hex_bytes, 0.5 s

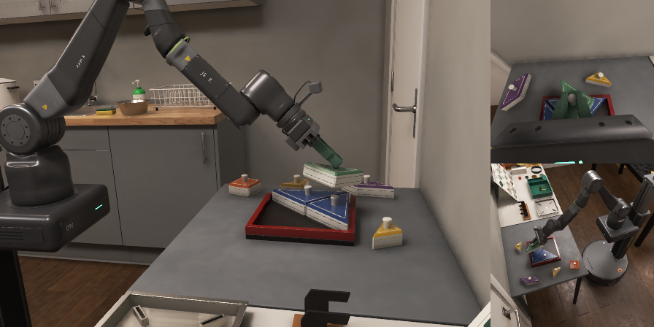R 190 239 918, 69 70 -17, -21 -3 -98, 17. Base. Camera 387, -1 25 97, 100 5 0

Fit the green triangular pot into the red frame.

64893964F4DE88DA91FFF800800800
